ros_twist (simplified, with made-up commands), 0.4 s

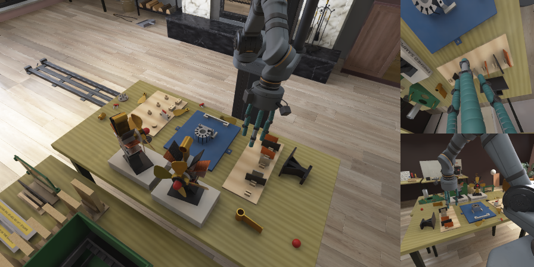R 584 208 118, 23 1 -97, -95 -23 -23, 60. Base. Camera 1176 342 745, -59 -35 -73, -52 85 1

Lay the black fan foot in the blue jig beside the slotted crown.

twist: {linear: {x: -0.041, y: 0.231, z: 0.007}, angular: {x: -0.05, y: 0.32, z: 0.23}}
gripper: {position: 0.060}
cmd_vel: {linear: {x: 0.000, y: 0.000}, angular: {z: 0.000}}
